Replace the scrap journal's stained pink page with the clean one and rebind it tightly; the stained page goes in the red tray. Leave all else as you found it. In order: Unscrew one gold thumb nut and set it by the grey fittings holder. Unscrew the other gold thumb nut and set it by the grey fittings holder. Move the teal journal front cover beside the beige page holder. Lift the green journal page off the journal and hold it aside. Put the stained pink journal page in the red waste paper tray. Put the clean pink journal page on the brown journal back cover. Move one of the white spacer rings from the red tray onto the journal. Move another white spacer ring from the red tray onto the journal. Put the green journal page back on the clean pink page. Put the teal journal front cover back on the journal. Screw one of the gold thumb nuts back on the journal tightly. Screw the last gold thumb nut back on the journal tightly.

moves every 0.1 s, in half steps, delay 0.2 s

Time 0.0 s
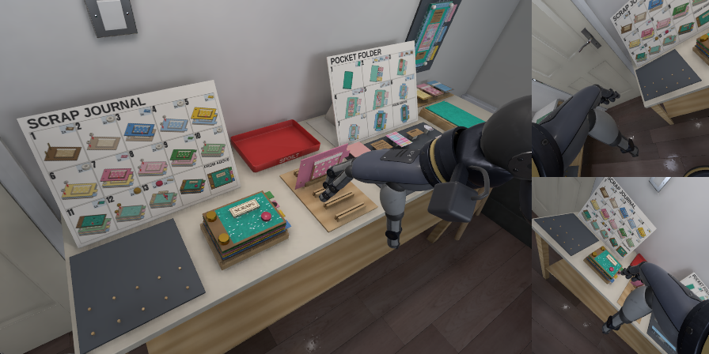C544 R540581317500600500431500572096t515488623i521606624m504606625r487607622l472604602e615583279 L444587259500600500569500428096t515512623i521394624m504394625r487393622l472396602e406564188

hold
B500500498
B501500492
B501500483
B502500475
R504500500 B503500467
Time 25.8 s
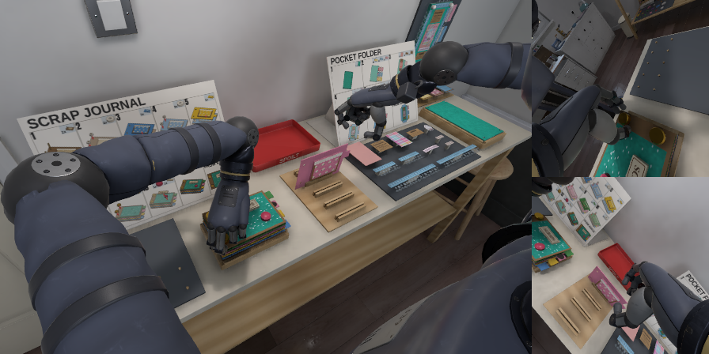C544 R559594389500600500423500564023t516520607i517574607m506544574r490540566l478539559e654537349 L485629338501600500536500593032t515477624i524430626m506430625r490460566l479460559e450557304

hold
L498500500
Lt500495500i500507499m500504500
hold
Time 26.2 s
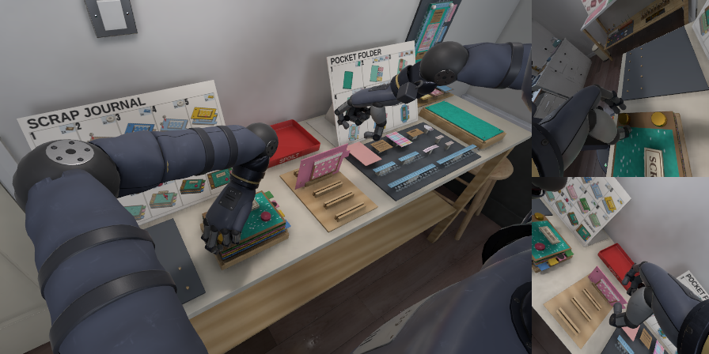C544 R559594389500600500423500564023t516520607i517574607m506544574r490540566l478539559e654537349 L485629338500600500552500585032t515477624i524430626m506430625r490460566l479460559e451557305

Lt500495500i500506500m500504501
Lt500501500i500503500m500504500
Lt500499500i500499500m500499500
Lt500494499i499501499m500501499r500500499
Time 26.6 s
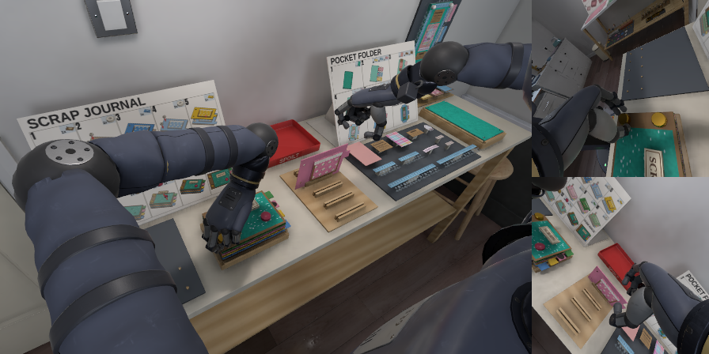C544 R559594389500600500423500564023t516520607i517574607m506544574r490540566l478539559e654537349 L485629338500600500552500586023t515473625i524436625m506434625r490460566l479460559e451557305

Lt501487497i499505498m500504498r500500497l500500498
Lt501484496i499507498m500507498
Lr500500497l501500497
Lr500500497
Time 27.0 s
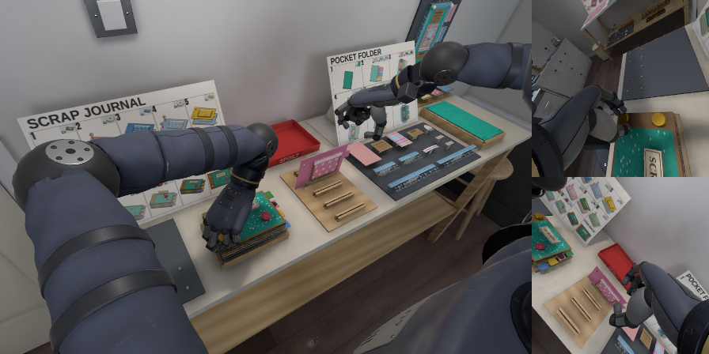C544 R559594389500600500423500564023t516520607i517574607m506544574r490540566l478539559e654537349 L485629338499600500552500586019t515471624i523438625m506437624r490460564l479460558e451557305

L498500498500490500500l501499498
L500500498500452498500r500500497l500500498e489508493
L500500498500414498500l500500498
L498500498500398500500t502486496r500499497l500500498e472512479
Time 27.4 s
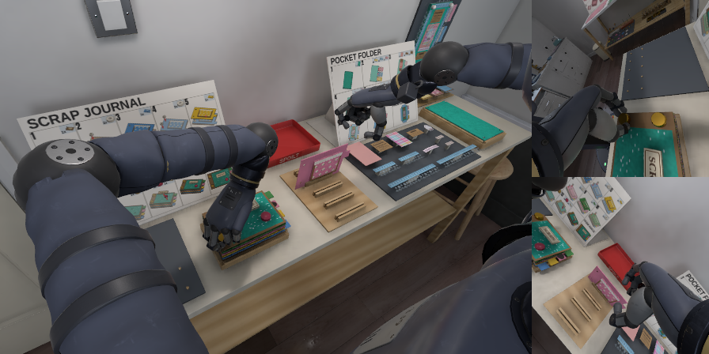C544 R559594389500600500423500564023t516520607i517574607m506544574r490540566l478539559e654537349 L485629338500600500546500589018t515471624i524438625m506438624r490460561l479460555e450557305

L498502498500396500500
L500500498500394500500r500499498l500499498e453510456
L500500498500394498500
L498500498502394498500e445502439
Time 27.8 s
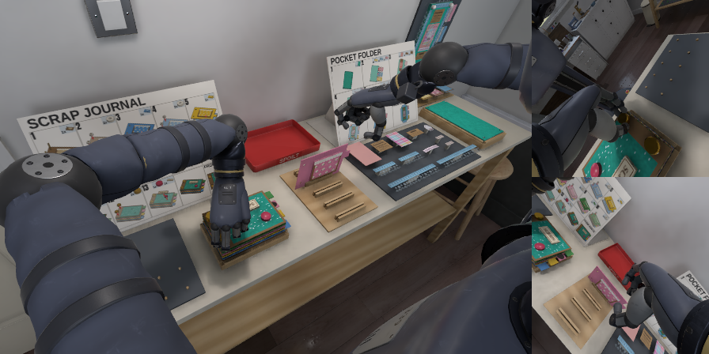C544 R559594389500600500423500564023t516520607i517574607m506544574r490540566l478539559e654537349 L485629338499600500474500597018t514470624i524438625m506437624r490459558l478460553e443560298

L500502498500394500500t504487496r500499499l500499499
L500500498500394500500e447492423
L500500500502394498500
L500500498502394498500r500499499e457480418
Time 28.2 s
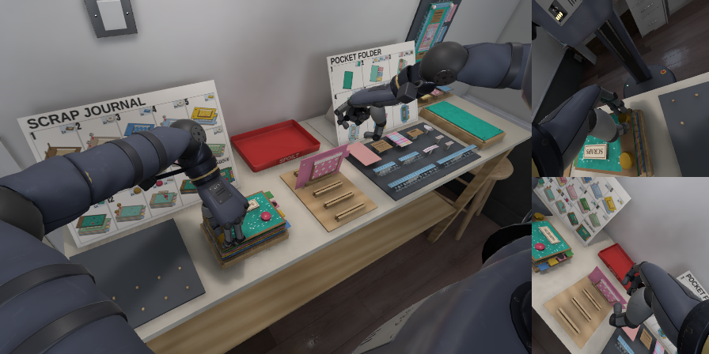C544 R559594389500600500423500564023t516520607i517574607m506544574r490540566l478539559e654537349 L485629338499600500414499550018t514470624i524438625m506437625r490459557l478459551e432560285

L500502498502394498500
L500500500502400500500e478458433
L500500500500408500500
L500500500502430498500e505444476
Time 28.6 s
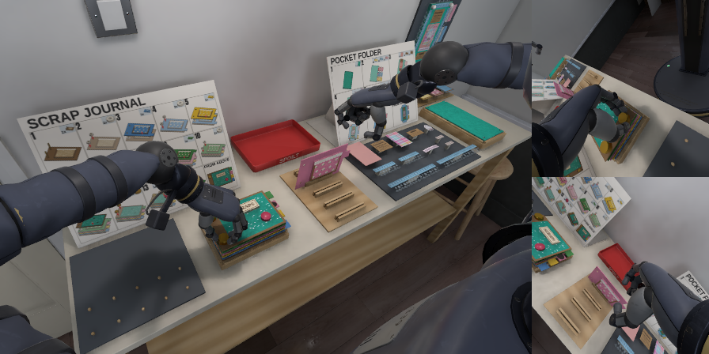C544 R559594389500600500423500564023t516520607i517574607m506544574r490540566l478539559e654537349 L485629338499600500403499475018t515470624i524437625m506437625r490458556l478458551e425554269

L500500500502456498500t503488497i498508498m499506498
L500500500500472500500
L500502500500476500500
L500502500500476500500
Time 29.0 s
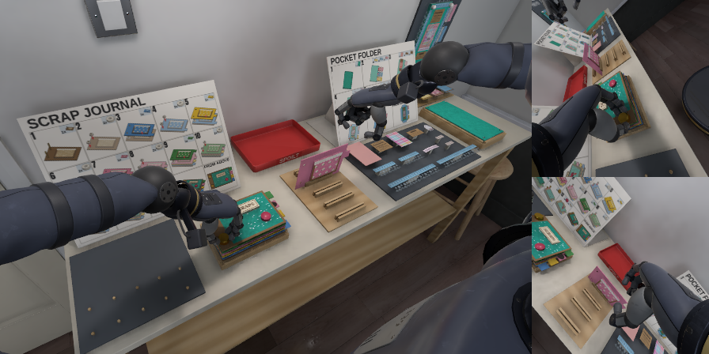C544 R559594389500600500423500564023t516520607i517574607m506544574r490540566l478539559e654537349 L485629338500600500424500436018t515470624i524437625m506437625r490458556l478458551e426544266

L500502500500476500500e532438518
L500502500500476500500
L498500500500476502500e540440523
L500502498498474502500e511482505
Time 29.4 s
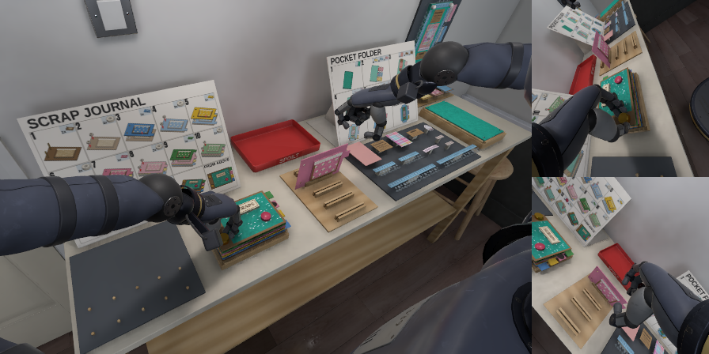C544 R559594389500600500423500564023t516520607i517574607m506544574r490540566l478539559e654537349 L485629338500600500436500423018t516470624i523437625m506438624r490458556l478458551e432532269

L500502498498466500500e470542480
L500502498500456498500e448584467
L498500500502452500500e453592474
L498502500502450500500t502488497i499507498e467582486
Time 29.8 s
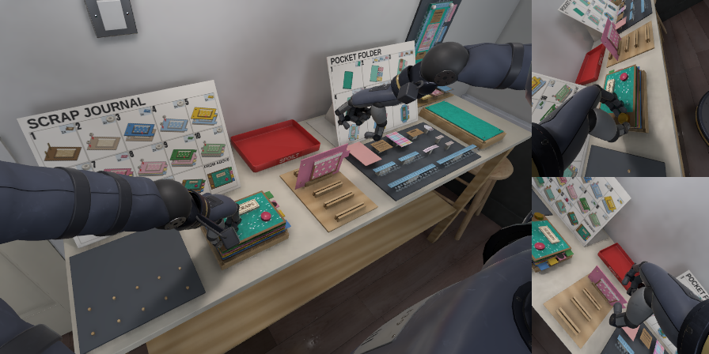C544 R559594389500600500423500564023t516520607i517574607m506544574r490540566l478539559e654537349 L485629338500600499454499411017t515470624i523438625m505437624r490458556l478458551e429537267

L498502500500436500500e479574504
L498502500500414500500
L498502502500400500500
L498502502500394500500e539516591
